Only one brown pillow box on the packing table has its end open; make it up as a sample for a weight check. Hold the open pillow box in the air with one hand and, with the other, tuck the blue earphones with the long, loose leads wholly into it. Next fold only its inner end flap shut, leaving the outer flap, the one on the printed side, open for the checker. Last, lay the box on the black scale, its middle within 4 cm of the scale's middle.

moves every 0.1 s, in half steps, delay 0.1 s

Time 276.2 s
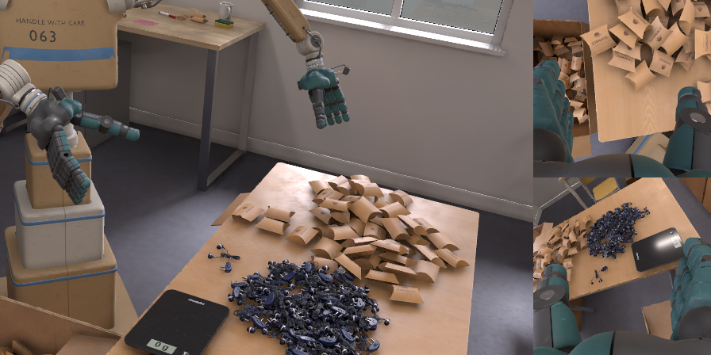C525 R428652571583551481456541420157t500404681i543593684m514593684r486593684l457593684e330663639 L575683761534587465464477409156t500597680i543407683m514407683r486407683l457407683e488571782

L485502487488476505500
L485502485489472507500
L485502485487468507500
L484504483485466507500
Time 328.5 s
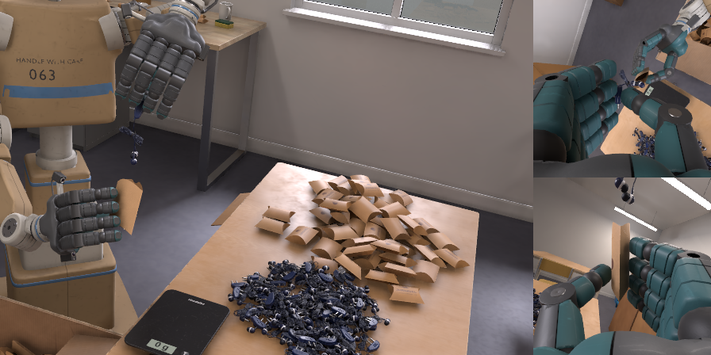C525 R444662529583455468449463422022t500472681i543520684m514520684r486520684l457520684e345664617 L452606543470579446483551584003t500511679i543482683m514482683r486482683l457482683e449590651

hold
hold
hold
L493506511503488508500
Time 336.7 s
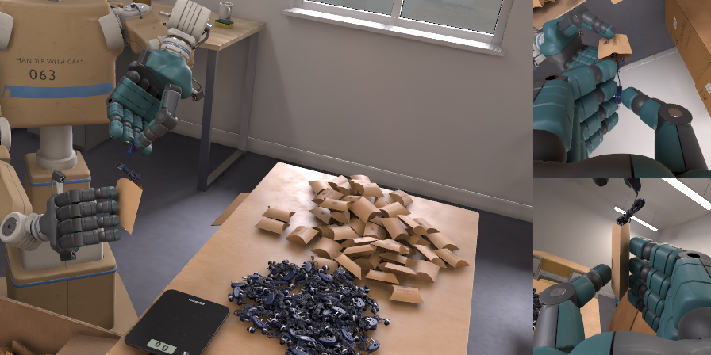C525 R444661529583455468449463422022t500472681i543520684m514520684r486520684l457520684e344666618 L451624538474578443575479437003t500511679i543482683m514482683r486482683l457482683e450609649

L497504510495514490500
L497504512498506496500
L499504514
L499504514
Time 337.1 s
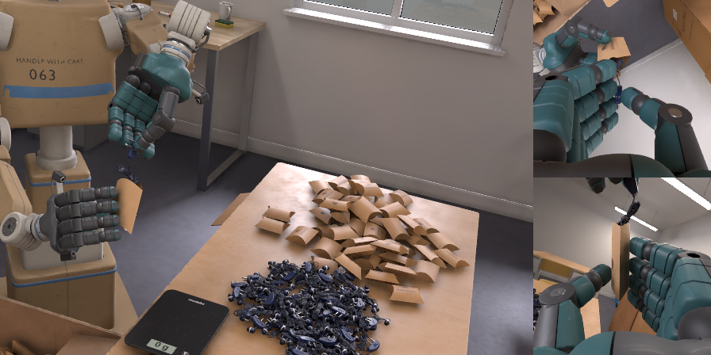C525 R444661529583455468449463422022t500472681i543520684m514520684r486520684l457520684e344666618 L451626539474578442567472432003t500511679i543482683m514482683r486482683l457482683e451612649

hold
hold
L497496506
hold
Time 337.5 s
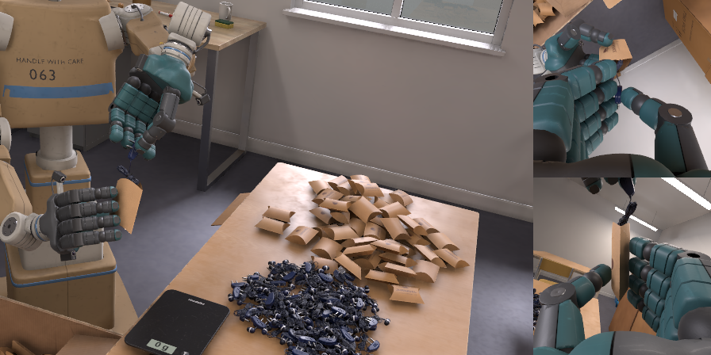C525 R444661529583455468449463422022t500472681i543520684m514520684r486520684l457520684e344666618 L451626540474578443567472432003t500511679i543482683m514482683r486482683l457482683e452614650

L499498506
L501504508
L501510508500496502500
L499514506503488506500
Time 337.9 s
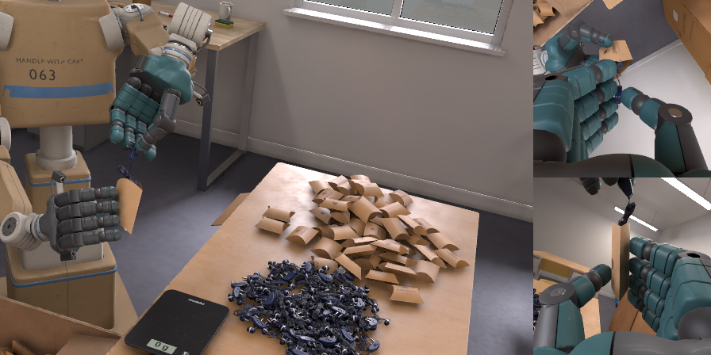C525 R444661529583455468449463422022t500472681i543520684m514520684r486520684l457520684e344666618 L452627540474578443568472432003t500511679i543482683m514482683r486482683l457482683e452615650

L496514504503480510500
L494510505505472514500
L494508505507464515500
L492504503508460517500
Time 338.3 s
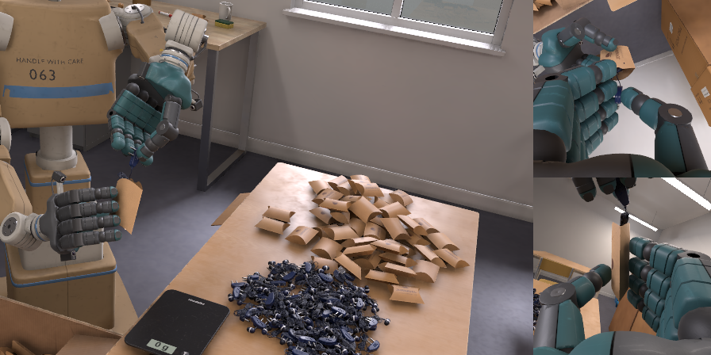C525 R444662529583455468449463422022t500472681i543520684m514520684r486520684l457520684e344666618 L452630540478578441581481444003t500511679i543482683m514482683r486482683l457482683e452620650

L492506503508458519500
L492504505508458519500
L492502505508458519500
L492502505508458519500
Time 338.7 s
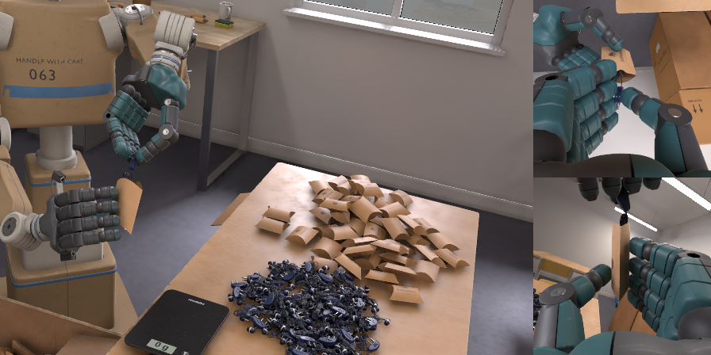C525 R444661529583455468449463422022t500472681i543520684m514520684r486520684l457520684e344666618 L451632540487579440597498476003t500511679i543482683m514482683r486482683l457482683e449624649

L494502505508458519500
L494500503508458519500
L494500503508458519500
L494500503508456519500
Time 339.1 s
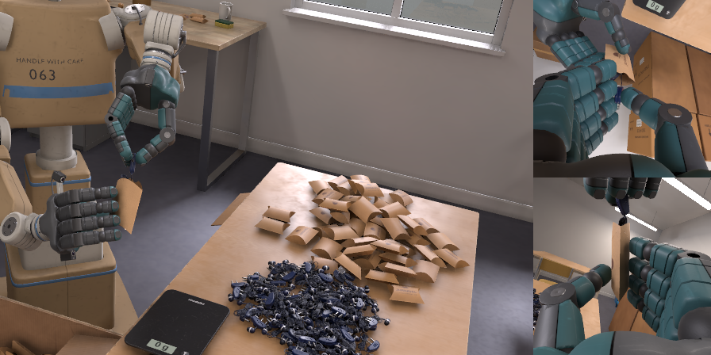C525 R444661529583455468449463422022t500472681i543520684m514520684r486520684l457520684e344666618 L450633540493581442599512505003t500511679i543482683m514482683r486482683l457482683e447624649

L494498503508456519500
L492498503508458519500
L492500503508458519500
L494500505508458519500
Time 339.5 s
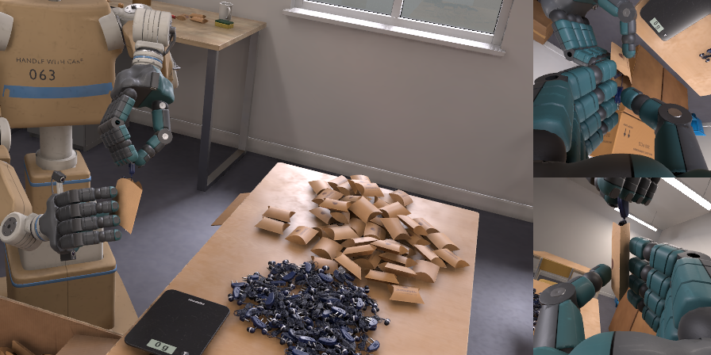C525 R444661529583455468449463422022t500472681i543520684m514520684r486520684l457520684e344666618 L449634539500584446589525538003t500511679i543482683m514482683r486482683l457482683e443621647

L496500504508458519500
L496498504508458519500
L494498505506460520500
L495498507503474512500
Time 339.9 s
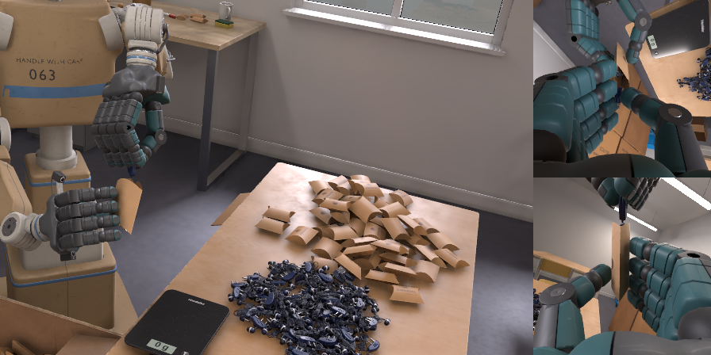C525 R444661529583455468449463422022t500472681i543520684m514520684r486520684l457520684e344666618 L448634539503588452568533565003t500511679i543482683m514482683r486482683l457482683e439615645

hold
hold
hold
hold
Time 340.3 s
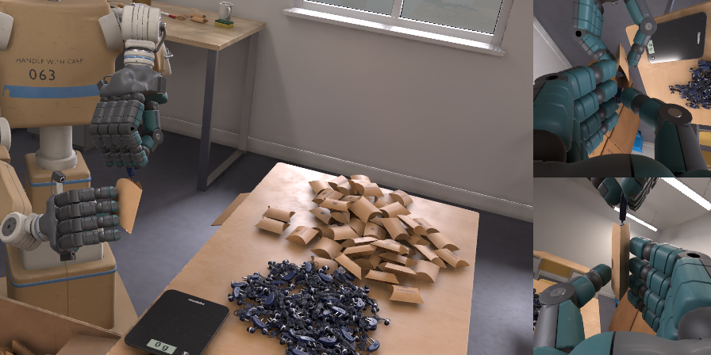C525 R444661529583455468449463422022t500472681i543520684m514520684r486520684l457520684e344666618 L448635539504588453562535571003t500511679i543482683m514482683r486482683l457482683e438613645

hold
L501498508
hold
L501498506
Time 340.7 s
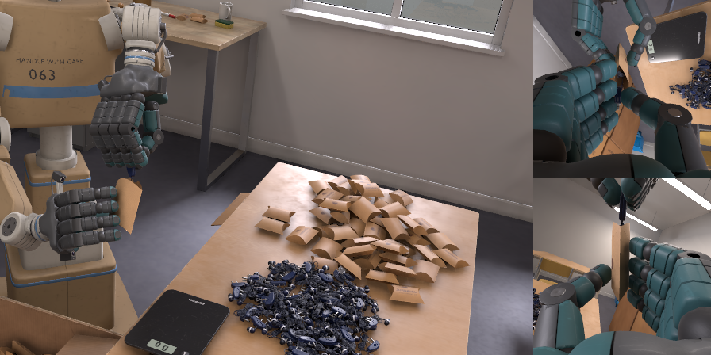C525 R444661529583455468449463422022t500472681i543520684m514520684r486520684l457520684e344666618 L448635539504588453562535570003t500511679i543482683m514482683r486482683l457482683e438613645

hold
hold
L497496508499472514500
L497496508499446528500
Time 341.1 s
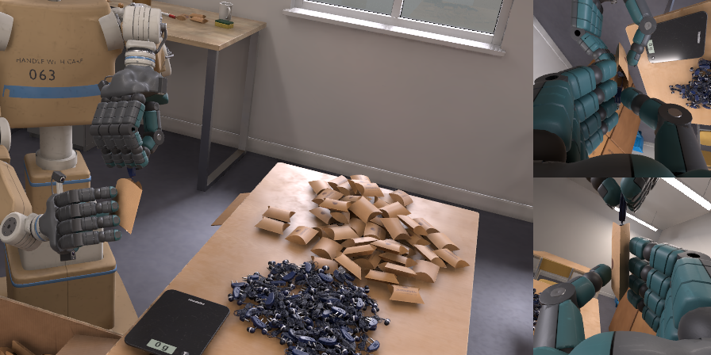C525 R444661529583455468449463422022t500472681i543520684m514520684r486520684l457520684e344666618 L448635539504588453560536572003t500511679i543482683m514482683r486482683l457482683e438613645

L497496508499436532500
L497496510499436532500
L495496511497438532500
L497498508497438532500
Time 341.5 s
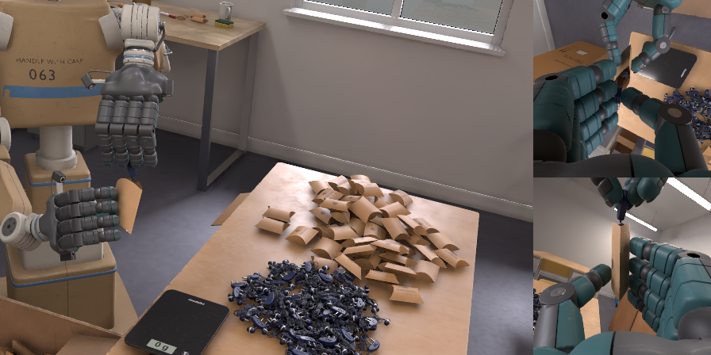C525 R444661529583455468449463422022t500472681i543520684m514520684r486520684l457520684e344666618 L448634539505589455510545589003t500511679i543482683m514482683r486482683l457482683e437611645

L497498508497436532500
L497496508497436532500
L497498506497436532500
L499498506497436532500
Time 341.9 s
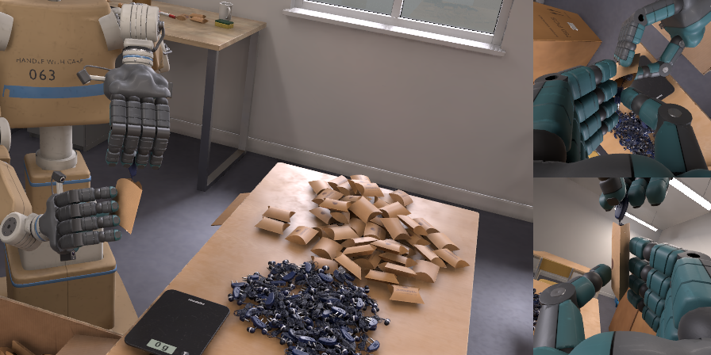C525 R444661529583455468449463422022t500472681i543520684m514520684r486520684l457520684e344666618 L448634539505589455457542580003t500511679i543482683m514482683r486482683l457482683e437610645

L497498506497438532500
L497496506495438531500
L499496506495436531500
L499498506497436532500
